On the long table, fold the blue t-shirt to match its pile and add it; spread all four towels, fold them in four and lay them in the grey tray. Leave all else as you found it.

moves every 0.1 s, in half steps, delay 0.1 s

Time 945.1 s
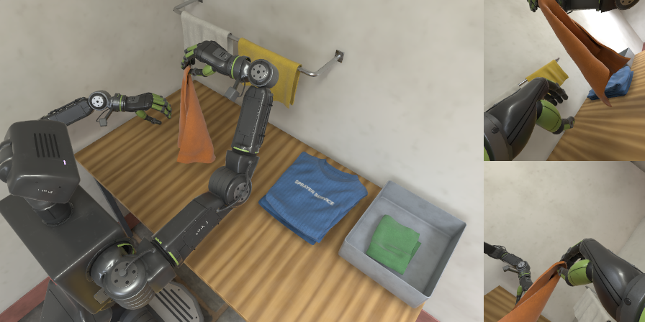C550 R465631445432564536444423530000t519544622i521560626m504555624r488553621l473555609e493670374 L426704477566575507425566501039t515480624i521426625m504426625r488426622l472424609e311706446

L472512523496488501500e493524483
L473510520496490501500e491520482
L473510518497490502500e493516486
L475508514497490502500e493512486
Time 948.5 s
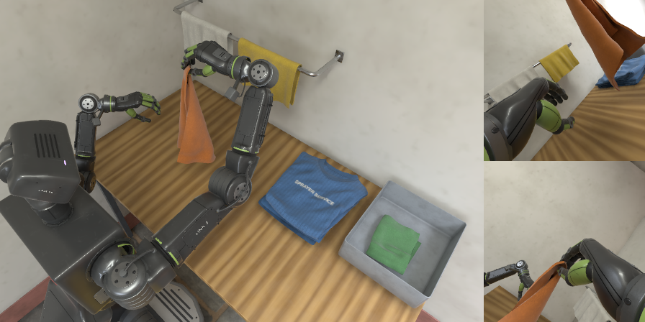C550 R465631446433564537444423531000t519544622i521560626m504555624r488553621l473555609e493670374 L415710485564576510425564484039t515480624i521426625m504426625r488426622l472424609e350744433

R503498498 L506498487487498494500
R503498498500504500500 L507496486486498493500
R502496499 L507496486484496494500
R503498498502504499500 L506498484484496494500e517508489
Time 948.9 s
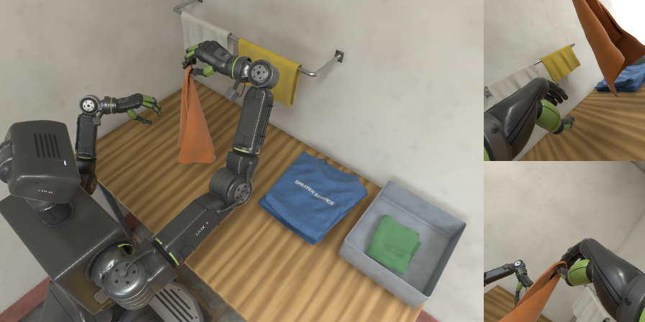C550 R466631446433564538444423532000t519544622i521560626m504555624r488553621l473555609e494670374 L416709483567574504428566476039t515480624i521426625m504426625r488426622l472424609e352745431

R502498499502504499500 L506498484484498494500
R503498498500504500500 L508498483482498495500
R503496498500504500500 L508496483481496493500
R503498498501506502500 L510498482481496493500t500499500i500501500
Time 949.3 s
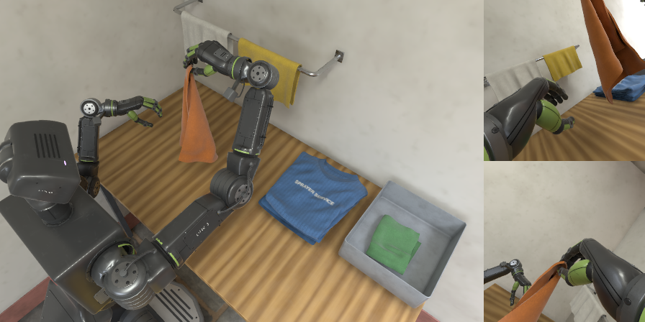C550 R467631447435565540445424534000t519544622i521560626m504555624r488553621l473555609e494670373 L418709480570571496432565466039t515480624i521426625m504426625r488426622l472424609e354747428

R503498498501506502500 L508498480480496492500
R504498499500506500500 L510498479477496491500
R504498499500506500500 L510496479476496492500
R504498499500506500500 L512498478476496492500t500498500i500501500l500501500
